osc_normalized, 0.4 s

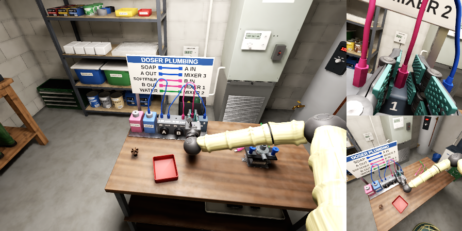R 856 -255 125, 97 -26 1, -26 -97 0, 21. Camera 135 -15 730, 76 -13 -63, -17 -98 0

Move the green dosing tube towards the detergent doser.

[-0.005, -0.002, 0.003, 0.000, 0.000, 0.000, 0.56]
